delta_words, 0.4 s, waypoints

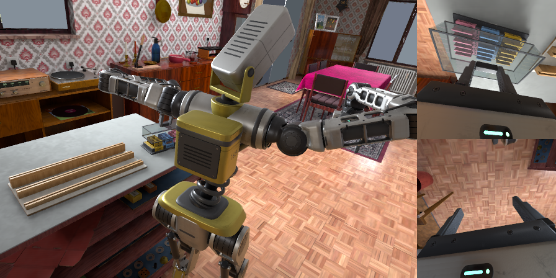R 548 413 890, 0 100 0, -88 0 48, 110. L -165 552 1250, -18 97 19, -75 0 -67, 48. Base. Camera 684, 5 44 89, 99 -10 0

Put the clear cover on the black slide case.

R right 0 L left 1 down 10 near 1 close 10 B500500500
